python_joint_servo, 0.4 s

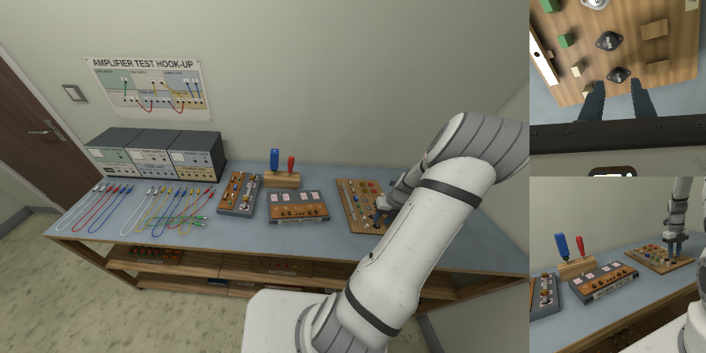R joints 36 35 108 0 37 -27, 470 -303 61, -1 0 -100, -16 -99 0, 32. Torso joints 531. Base. Camera 6 157 717, 73 6 -68, 9 -100 0
arm.servo_j([0.636, 0.606, 1.893, -0.002, 0.650, -0.474])
arm.gripper.move(0.032)
torso.move(0.531)
base.move(0.000, 0.000, 0.000)

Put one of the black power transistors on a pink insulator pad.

arm.servo_j([0.637, 0.632, 1.892, -0.002, 0.625, -0.475])
